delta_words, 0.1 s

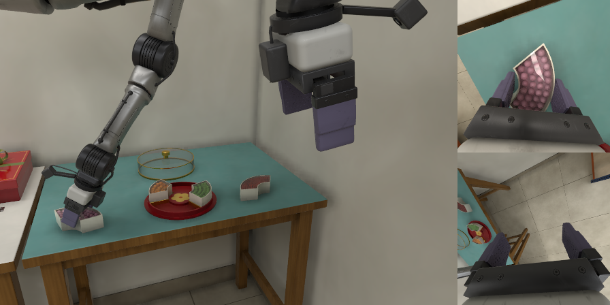R 99 97 377, 21 96 16, 19 12 -97, 94. L -404 480 793, -43 90 6, 14 0 99, 63. Base. Camera 1317, 0 35 94, 100 -1 0

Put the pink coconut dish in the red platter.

R right 0 L right 1 up 4 tipaway 0 close 5 B500500500
